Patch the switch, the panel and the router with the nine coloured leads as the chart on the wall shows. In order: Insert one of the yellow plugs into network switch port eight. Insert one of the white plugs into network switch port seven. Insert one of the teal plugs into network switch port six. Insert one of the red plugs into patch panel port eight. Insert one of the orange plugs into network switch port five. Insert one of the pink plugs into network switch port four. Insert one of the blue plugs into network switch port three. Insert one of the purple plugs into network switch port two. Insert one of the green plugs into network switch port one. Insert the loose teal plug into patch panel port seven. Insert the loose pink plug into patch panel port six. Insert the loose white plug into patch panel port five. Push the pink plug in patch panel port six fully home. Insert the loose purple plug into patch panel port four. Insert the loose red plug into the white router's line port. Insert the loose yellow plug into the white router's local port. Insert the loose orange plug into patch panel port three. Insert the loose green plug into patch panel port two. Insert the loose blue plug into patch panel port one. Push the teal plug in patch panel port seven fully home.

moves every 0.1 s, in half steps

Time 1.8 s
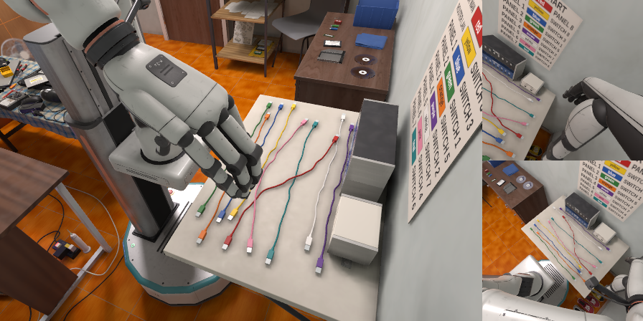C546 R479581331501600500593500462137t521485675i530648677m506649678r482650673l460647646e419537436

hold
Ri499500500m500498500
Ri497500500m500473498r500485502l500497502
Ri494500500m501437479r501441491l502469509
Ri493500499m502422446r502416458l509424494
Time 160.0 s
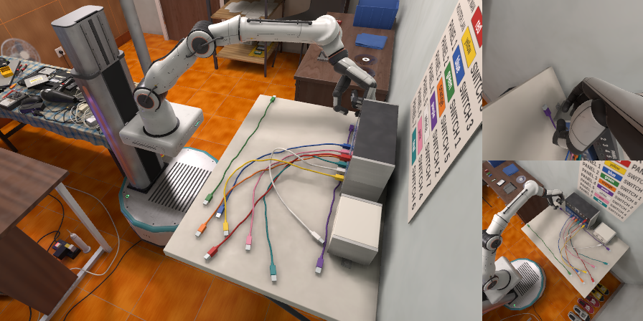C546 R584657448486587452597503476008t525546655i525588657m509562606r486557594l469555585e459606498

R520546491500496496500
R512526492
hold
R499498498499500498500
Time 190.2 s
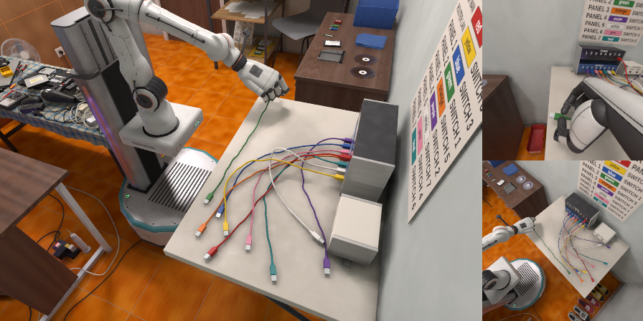C546 R524661494539586533572494431000t525551654i526581656m509564589r485561580l469559573e377576511

R520482486500522500500
R524482484500524500500
R529478482497528499500
R533478480498532501500
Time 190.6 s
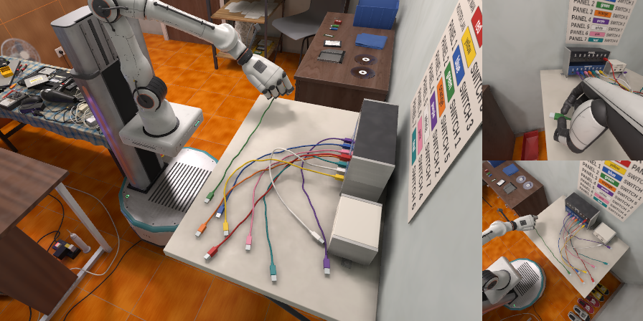C546 R531656490545586524556494418000t525551654i526581656m509564589r485561580l469559573e381576510

R535474477498534501500
R537476476498536501500
R538476477500536500500
R540478477499536498500
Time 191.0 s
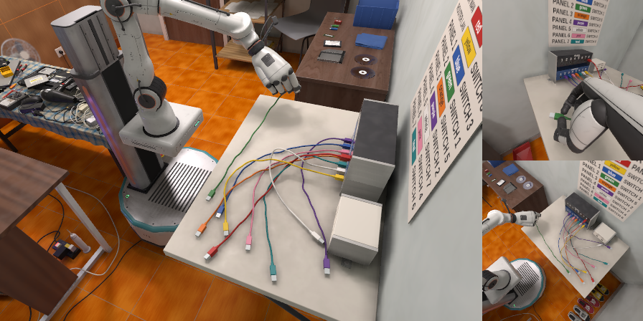C546 R540651484549586512532494406000t525551654i526581656m509564589r485561580l469559573e392575508

R540480477498538501500
R541484474498538501500
R541486474500536500500
R543488473501536502500
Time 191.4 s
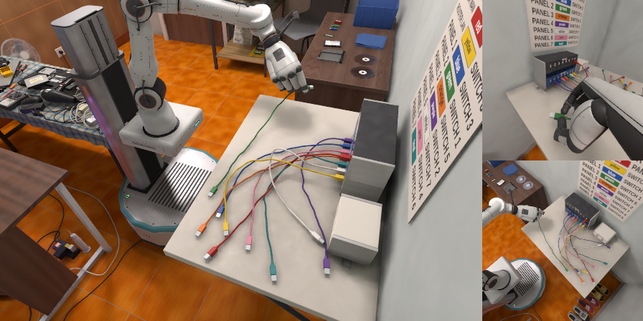C546 R548648478550587499508494401000t525551654i526581656m509564589r485561580l469559573e407576509

R543490473501536502500
R544494472500536500500
R547498469500536500500
R545504465498536501500
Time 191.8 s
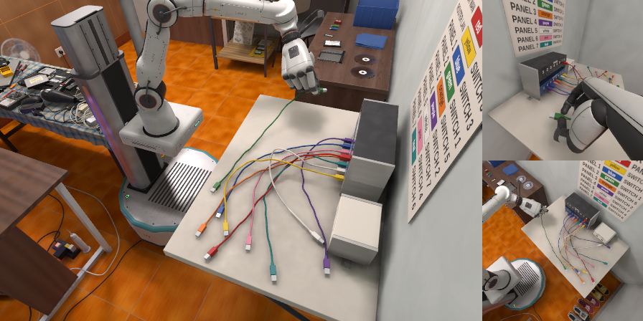C546 R559646470546587485478495403000t525551654i526581656m509564589r485561580l469559573e427582510

R542508458498536501500
R537516447500536500500
R530526433500534500500
R511540422500526500500
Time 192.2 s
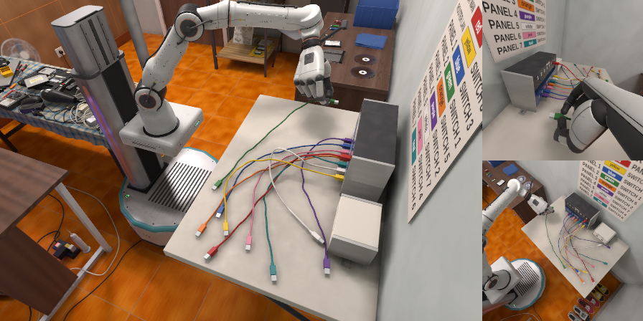C546 R566649459541588474455494411000t525551654i526581656m509564589r485561580l469559573e447594508

R493548415500518500500
R489550417499512498500
R498548421499508498500
R516536435500504500500
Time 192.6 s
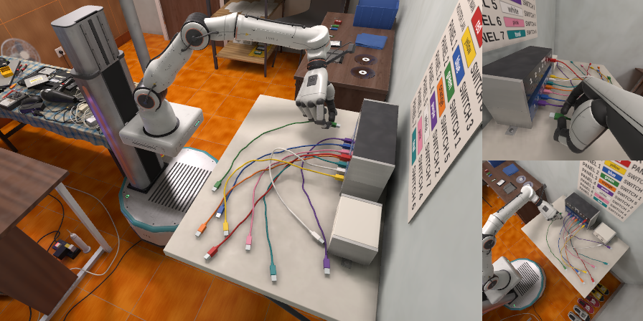C546 R566660441538587470446494416000t525551654i526581656m509564589r485561580l469559573e453600502

R530524450
R531512468
R526506481499500498500
R514498493
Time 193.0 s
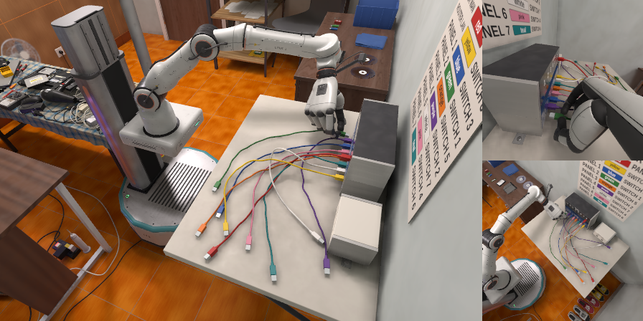C546 R573664433537588470445495417000t525551654i526581656m509564589r485561580l469559573e461608498

R504498498
hold
hold
R502496499
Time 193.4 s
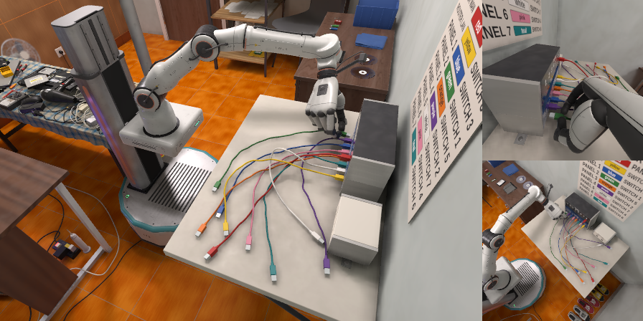C546 R573664433538587469445495417000t525551654i526581656m509564589r485561580l469559573e461609498

R504496498502500499500
R504498498
R504498498
hold
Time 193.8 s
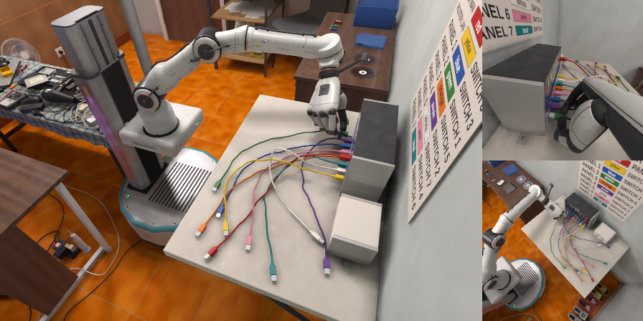C546 R575664433538588470445495417000t525551654i526581656m509564589r485561580l469559573e462611497

hold
hold
R497498499
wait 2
R495498498
hold
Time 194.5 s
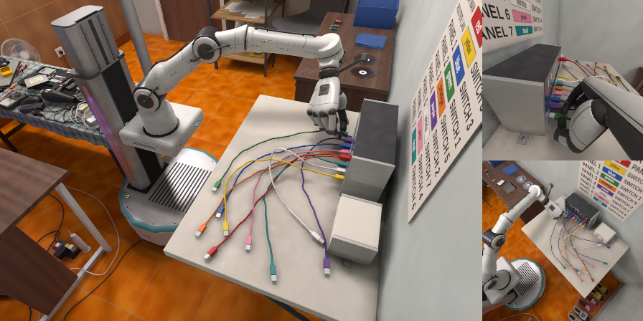C546 R574664433538588470445495417000t525551654i526581656m509564589r485561580l469559573e462610497

R497496499
hold
hold
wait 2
R500498500
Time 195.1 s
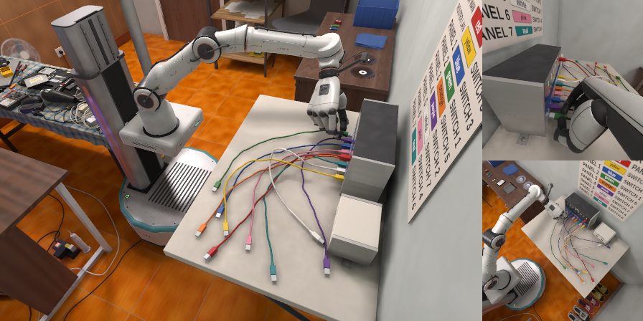C546 R574664433538588470445495417000t525551654i526581656m509564589r485561580l469559573e462610497

R502498499
R502498499
R501498497
R501498497
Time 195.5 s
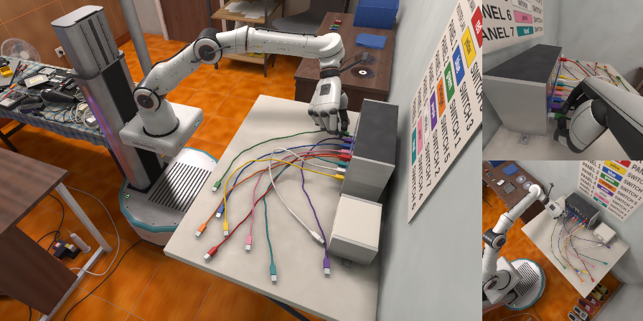C546 R575664433538588470445495417000t525551654i526581656m509564589r485561580l469559573e463611497

R503498496
R503498496
R503500496
R504498498
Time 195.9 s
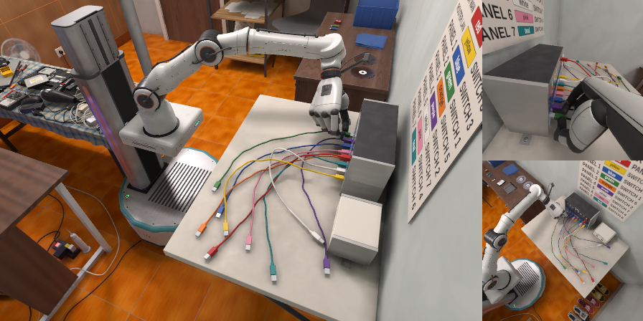C546 R576664432538588470445495417000t524552654i526581656m509564589r485561580l469559573e464613497

R505498497
R505498497
R505500496
hold
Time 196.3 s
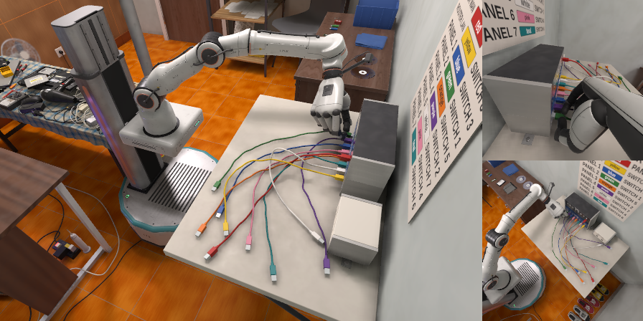C546 R577664432538588470445495417000t524552654i526581656m509564589r485561580l469559573e465615497

R499498498
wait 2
Rt502507497i501494497
R497498499t500501500i500499500
R492500502t500499500i500501500
R487502502t500498500i500502500
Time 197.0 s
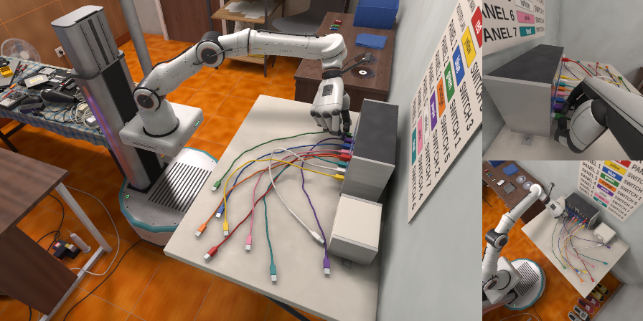C546 R577664432538588470445495417000t524551655i526582657m509564589r485561580l469559573e464614497

R486504502t500497500i500503500
R484502503
R484502503
R486502502i499502500m500499505r500499502l500499502
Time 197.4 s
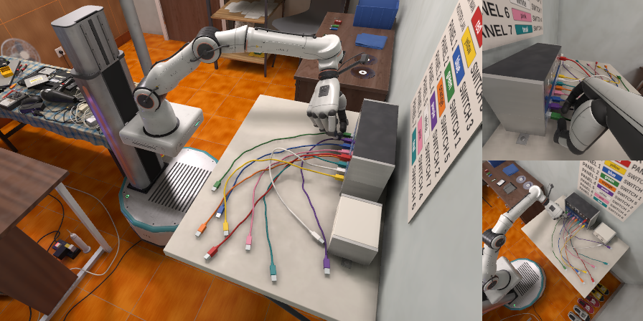C546 R574665433538587470445495417004t523548654i526584656m509564589r485561580l469559573e462610497

R489502501i499503500m500498510r500499505l501497507
Rt501500500m500498512r501495507l501498505
Rt501500500m499499510r500498509l501498508
R497498499i499502501m499500506r500500505l501499506
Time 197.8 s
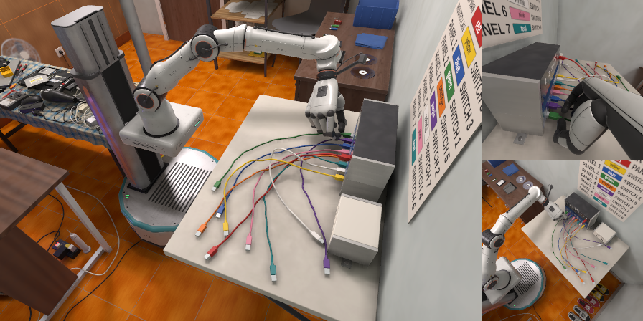C546 R573666433538588470445495417004t524548655i525586656m509561601r486557587l469557579e461609498

Rr500501505l501499505
Rt500503500i500499501m500501503r500500504l501499503
R497502499t500505500i500496500
R497504499
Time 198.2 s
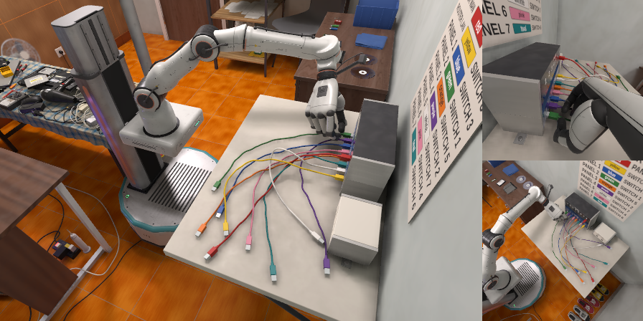C546 R573666433538588470445495417003t524549654i525586656m509561604r486558593l470555585e461609498

R497504499t500503500i501495500
Rt500503500i501496500
R501498497i501496500
R507494497499500498500t500499500i500495500
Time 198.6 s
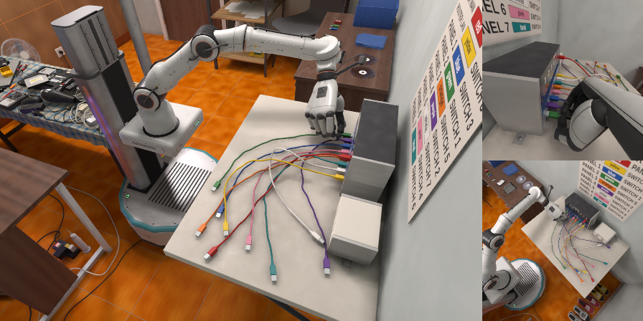C546 R573666433538588470445495417000t524554655i526581657m509562606r486557593l470555585e461609497

R509494496i500495500
R511492495t501497500i500495500
R512494492500500500500i500495500
R512496492t503500501i500499500
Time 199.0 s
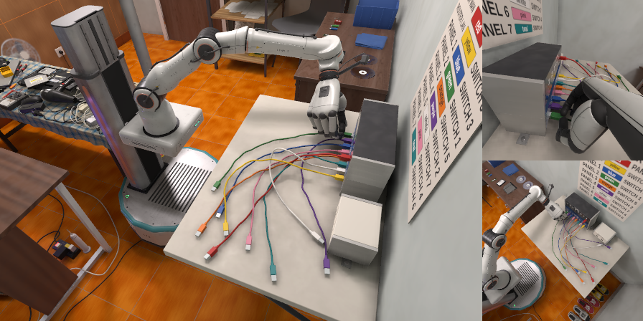C546 R575666432538588470445495417000t520552653i526576657m509562605r486557593l470555585e463612497

R514496491t505507498i501494496m500500498r500500498l500501498
R515496490t506513495i502488492m500499495r500500496l501500496
R511498490t507516493i504484490r500500496l501501496
Rm500500495r500500496l501501496
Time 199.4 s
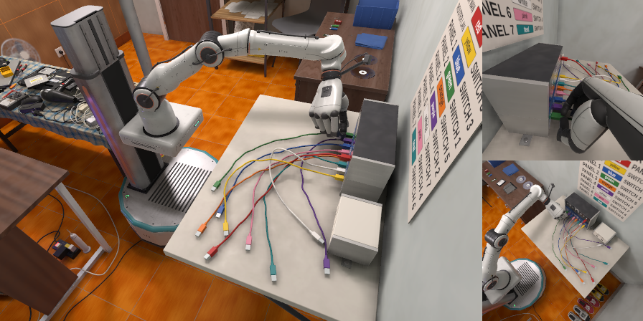C546 R576665431538588470444495417000t519554653i526577657m509561601r486557590l470555582e465614497

Rm500500495r500500496l501501496
Rr500501496
Rm500500497r500500497l500500498
R505500496t507512495i503487492m500500499r500500499
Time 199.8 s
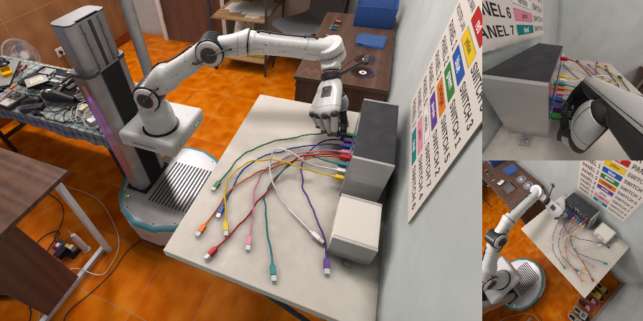C546 R576665431538587470444495417000t519554653i526578657m509561597r486558586l470557578e465614497

R501500497t506503499i501497496m500500503r500500503l501500502
R498498501t505494501i499508499m500498506r500500505l500500505
R495498503t505491502i499510500r500500506
R492490506t505490502i498511501m500499504r499501505l500500504
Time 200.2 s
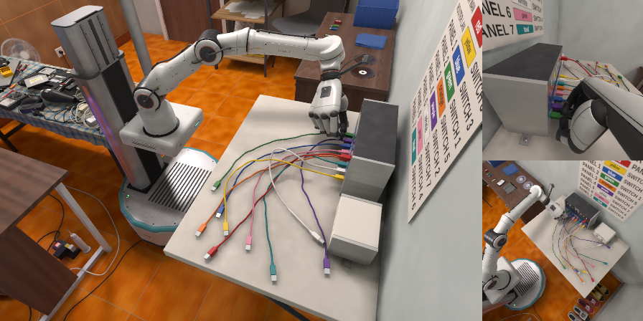C546 R575665432538587470445495417000t521552653i526582655m509560601r486557590l470556582e464612497

R491482509t505490502i499509501m500501503r500500503
R485470510t501497501i499504500r500500502l500499502
R481456511t499501500i500499500
R470434512m499501502
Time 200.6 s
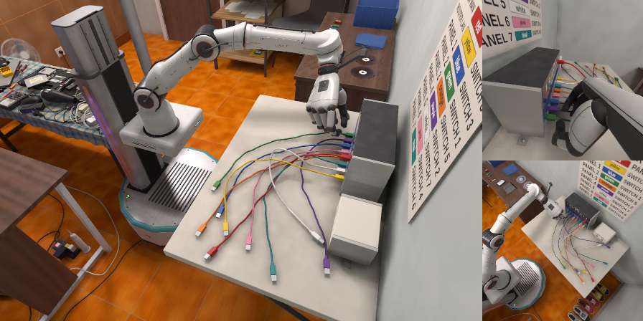C546 R573659434538587470445495417011t525544655i525590657m509561604r486558593l469555584e461608498

R456422514500502500500l501500500
R432420506500506500500
R411430494500512500500i500499500
R396438481502516499500
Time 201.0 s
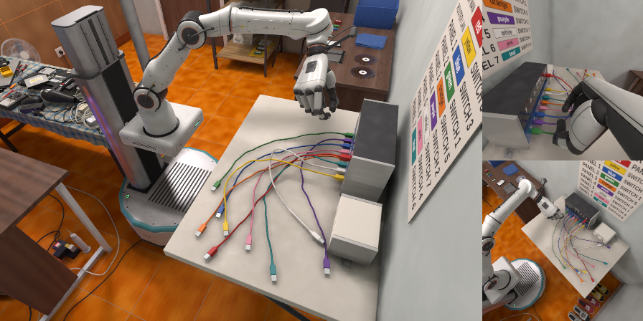C546 R559643435538587468441495419008t524546654i525589657m509561605r486558593l470556584e448596500

R390444479502518499500
R387450476500520500500
R386456474501520502500
R382462472501520502500
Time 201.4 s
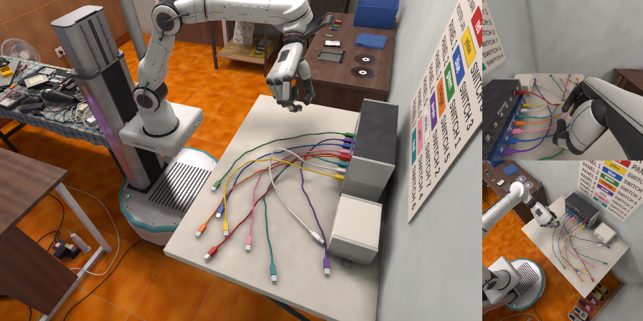C546 R538633431535586464433497426008t524546654i525589657m509561605r486558593l470556584e431584500

R381468473500522500500
R379474473500522500500
R379478473501522502500
R379482473501522502500
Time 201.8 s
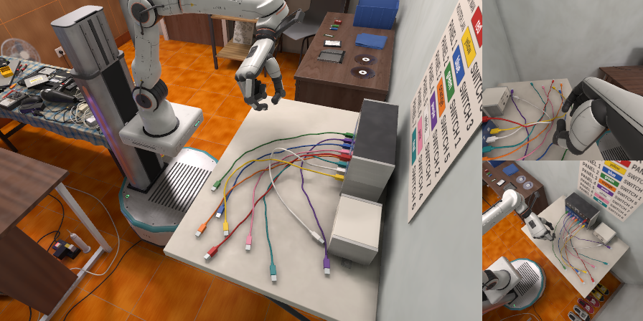C546 R509626424531586459422498438008t524546654i525589657m509561605r486558593l470556584e414578502

R378486472500522500500
R381490473500522500500
R383494474501522502500
R393496476501520502500
